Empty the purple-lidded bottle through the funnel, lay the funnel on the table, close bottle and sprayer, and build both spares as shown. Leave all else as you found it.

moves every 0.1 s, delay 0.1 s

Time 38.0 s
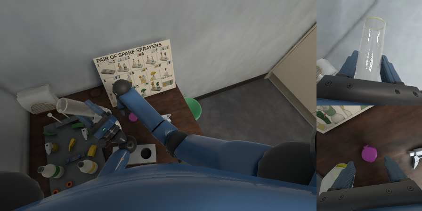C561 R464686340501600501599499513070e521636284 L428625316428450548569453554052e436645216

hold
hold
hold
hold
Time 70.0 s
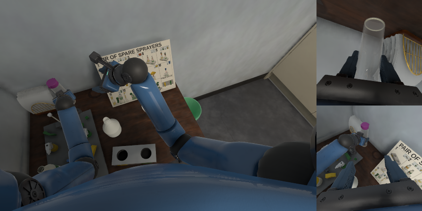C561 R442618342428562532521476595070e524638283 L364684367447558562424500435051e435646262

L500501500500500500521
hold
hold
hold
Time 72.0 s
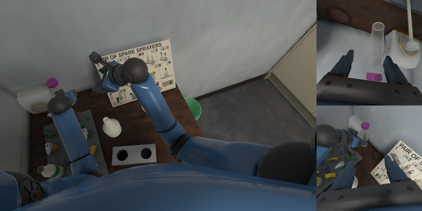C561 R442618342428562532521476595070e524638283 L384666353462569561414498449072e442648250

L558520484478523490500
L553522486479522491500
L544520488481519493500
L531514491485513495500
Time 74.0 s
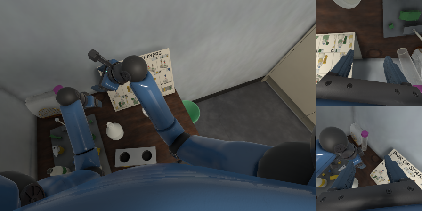C561 R442616342428562532521476595070e523639284 L415676344498594534400501490072e442649254

R500480499e500480500 L500480500e500480500
R500480500e499480500 L500480500e500480500
R500480500e499480500 L500480500e500480500
R500481500e500480500 L500481500e500480500
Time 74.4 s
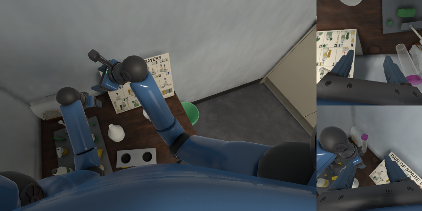C561 R442616342428562532521476595070e523639284 L415676345498594534400501490072e442649254

R500481500e500480500 L500481500e500480500
R500481500e500480500 L500480499e500480500
R500480499e500480500 L501480499e500480499
R500482499e501481499 L501482500e501480499
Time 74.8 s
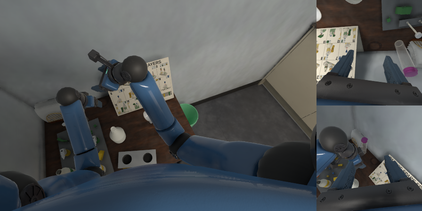C561 R442616342428562532521476595070e523639284 L415676344498594534400501490072e442649254

R500487500e503483497 L500487500e501481498
R500493500e502490498 L500493500e501488499
hold
hold
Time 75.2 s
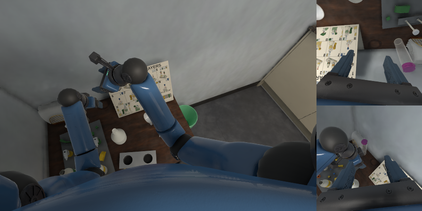C561 R442618342428562532521476595070e524638283 L415678345498594534400501490072e442648254

hold
hold
hold
B500500504
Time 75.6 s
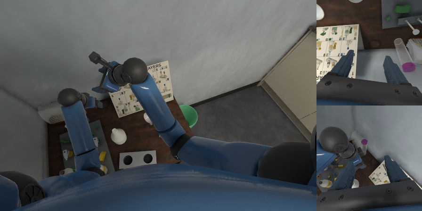C561 R442618342428562532521476595070e524638283 L415678344498594534400501490072e442648253

B500500515
B500500529
L499500499 B500500542
B500500554
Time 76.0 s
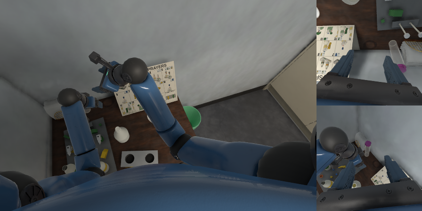C561 R442618342428562532521476595070e524638282 L414677344498594534400501490072e442648254

R499500499 B500500563
B501500569
B501501572
B500501572
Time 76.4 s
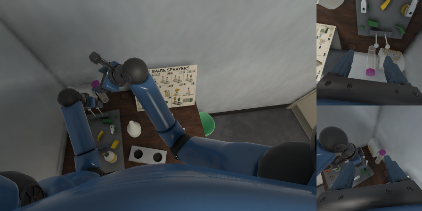C561 R442618342428562532521476595070e526638282 L415678344498594534400501490072e443648255

B500500567
B500500561
B500500552
B500500539
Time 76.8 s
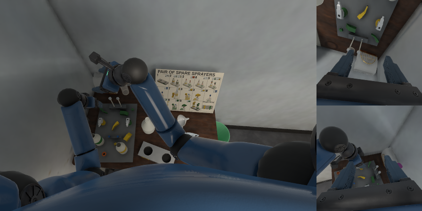C561 R442618342428562532521476595070e526638282 L415678344498594534400501490072e443648255

B500500525
B500500512
hold
hold
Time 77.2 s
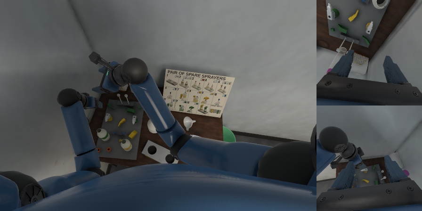C561 R442618342428562532521476595070e524638283 L415678344498594534400501490072e443648253

hold
hold
hold
R506504500501498498503 L507500499501505500506
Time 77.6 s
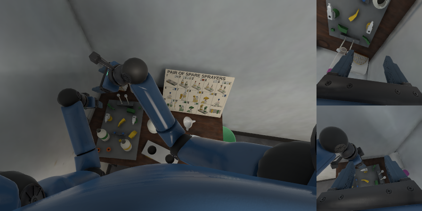C561 R442618342428562532521476595070e524638283 L415678344498594534400501490072e442648253

R516509501502496496492 L518500498502511500509
R529516501503494494500 L533500496504519500500
R541524501504491492482 L546500495506528499517
R551531500506488490500 L558500493508535498500
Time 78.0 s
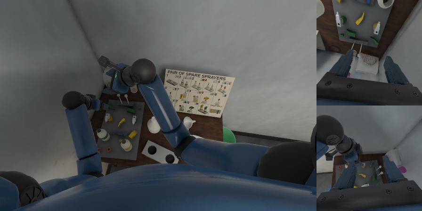C561 R451624342430566529512471595057e529640282 L425678343506592538401501513082e445648250

R556536499506485488496 L566500491508540497505
R557539497506484488500 L569501489508542495500
R556541495506485488500 L567501488507542494500
R555543493506485489500 L560501489506538494500
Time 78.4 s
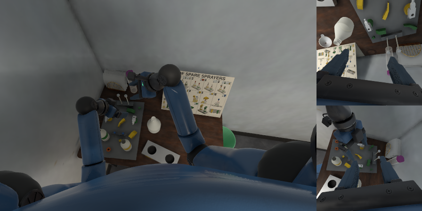C561 R475640342436574521486462591051e541645276 L453678340534587537426501567093e446649243

R554544492506484489500 L551500490505532494500
R554545490505484489500 L537499492503523495500
R553545488504484489500 L523500495501514496500
R552545487504484489500 L511500498500507498500
